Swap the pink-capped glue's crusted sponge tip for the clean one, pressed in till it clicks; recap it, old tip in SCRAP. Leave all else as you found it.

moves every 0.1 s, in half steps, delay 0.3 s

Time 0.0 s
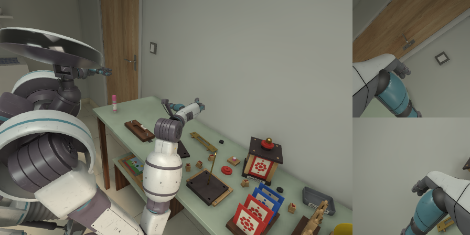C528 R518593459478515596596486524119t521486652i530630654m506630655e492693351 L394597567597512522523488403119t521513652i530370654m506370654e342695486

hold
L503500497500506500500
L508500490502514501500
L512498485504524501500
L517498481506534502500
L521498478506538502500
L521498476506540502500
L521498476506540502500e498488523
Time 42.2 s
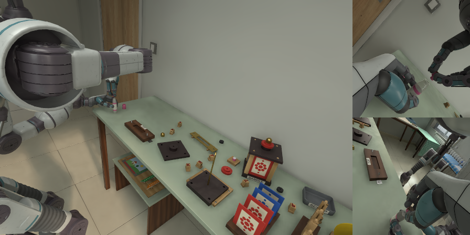C528 R406626552500600500493500400005t521543653i535569655m509568654e462554490 L404649554593517466466500406020t523463653i534422654m509422655e301659444

R500486500
hold
hold
hold
hold
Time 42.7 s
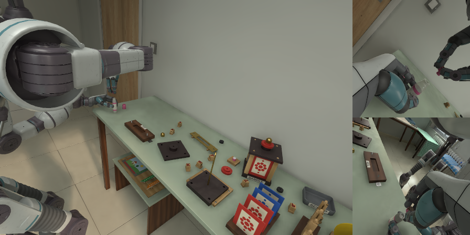C528 R406622552500600500493500400005t521543653i535569655m509568654e463552490 L404649554592517466466500406020t522463653i534422654m509422655e301658444

hold
R499502502
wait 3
R514482490506498500500t503519494i497489496m499492497
R530460481513496498500t503516495i497490496m499494497e556446480
R549436469520494498500t503514496i497491497m499495498e582412465
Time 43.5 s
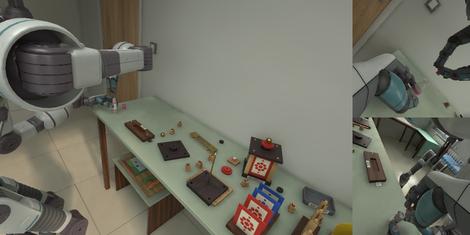C528 R406622553500600500493500400005t521543653i535569655m509568654e462552490 L404649554592517466466500406020t522463653i534422654m509422655e301658444

R559426459524492498500t502513496i498491497e596412451
R565424453526492499500t502512496i498492497m500496498
R570424453524492498500t502511497
R577434451520492497500m500497498
R580450448514490496500t502511497
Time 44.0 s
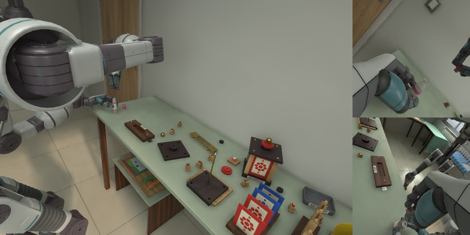C528 R418607545501598519498519402006t522542653i534570655m508568654e483535479 L404648554593517466466500406020t522463653i534422654m509422655e301658444

R587470446506490496500m500497499
R591484447499490496500t502510497
R593494446494490494500e554464436
R593498446492490493500e546448436
R591496445494490494500e544460435
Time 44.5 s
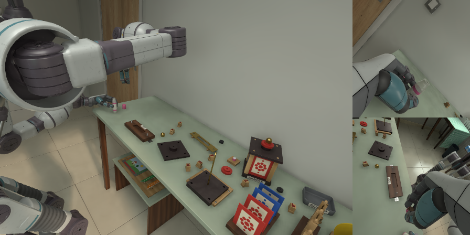C528 R439595532502595530508530405007t522542653i534570655m509568654e505526461 L404649554593517466466500406020t522463653i534422654m509422655e301658444

R592498443494490494500e545474433
R594500444492488493500e539464433
R594500444492488493500e533466435
R593496446494490492500e532470433
R592500443494490492500e528464432
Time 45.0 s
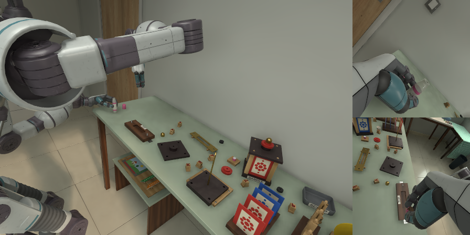C528 R461595518505596526517525405007t522542653i534570655m509568654e517516443 L404649554593517466466500406020t522463653i534422654m509422655e301658444

R594496444494490494500e525464428
R593498446494490494500e527482431
R592500443494490494500e530498428
R594498444494490492500e529500425
R594496444494490492500
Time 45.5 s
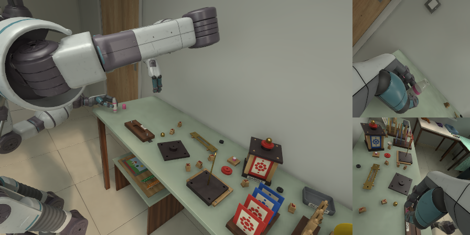C528 R488595502508597521529518406007t522542653i534570655m509568654e525508424 L404649554593517466466500406020t522463653i534422654m509422655e301658444

R593498446494490492500
R591500445494490492500
R592500443494490492500e518508426
R594498444494490492500t501510498i499493498m500498499e514504424
R594496444494490492500
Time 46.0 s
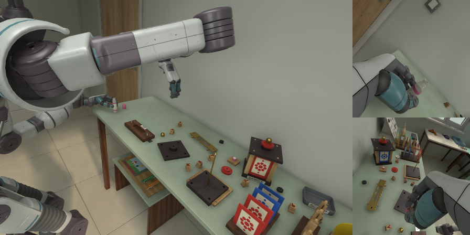C528 R511594489511598518538513408007t522542653i534570655m509568654e532511403 L404649554593517466466500406020t522463653i534422654m509422655e301658444

R593496446494490492500
R593498446494488492500t501510497e509514427
R594500444493488491500e508520431
R594498444494490492500e507530426
R594502444494490492500e504530427
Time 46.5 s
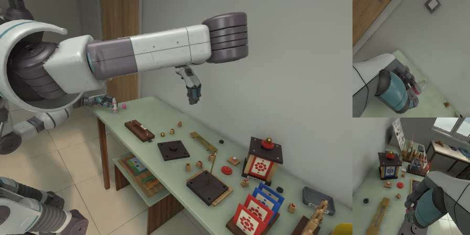C528 R535594474515598515547506412007t522542653i534570655m509568654e536514382 L404649554592517466466500406020t522463653i534422654m509422655e300659444

R591502445494490492500
R577496455496492492500
R556498467498494495500
R531498483
hold
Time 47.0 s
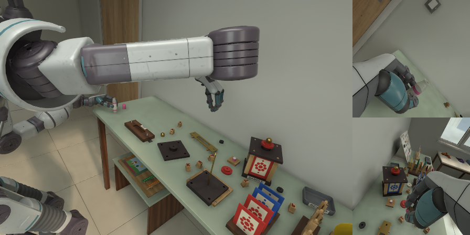C528 R561594458519598511556498417007t521542653i534570655m509569654e536520364 L404649554592517466466500406020t522463653i534422654m509422655e301658444

R502500501 Lt502475492m499513494
R499500502499500497500
hold
R503502499
R520502486499498497500
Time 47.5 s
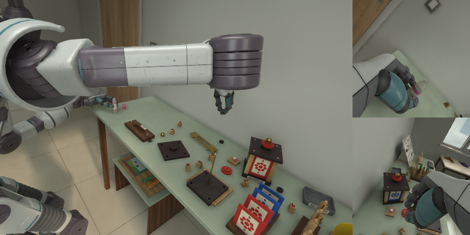C528 R565593456521597511557497418007t521542653i534570655m509569654e536522361 L404649554592517466466500406020t522463653i534422654m509422655e301658444

R543500469499496497500
R569500450497492497500 L500500500
R584500436495490496500
R592500433496490494500
R592500433496490492500e488548432
